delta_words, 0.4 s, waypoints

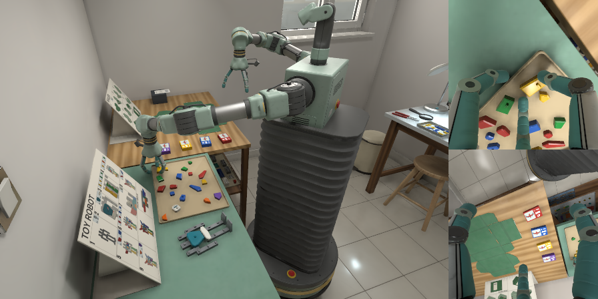R 73 438 1330, 0 100 0, -55 0 -83, 142, tips 0 -82 147, 71 41 147, -71 41 147. L -338 723 975, 0 100 0, -2 0 100, 50, tips 0 33 146, 28 -17 147, -28 -17 147. Base. Camera 748, -1 54 84, 100 1 0

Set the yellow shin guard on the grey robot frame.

R right 0 tipaway 0 L right 2 up 22 near 4 tipaway 0 close 1t500500500i500500500m500500500 B500500500
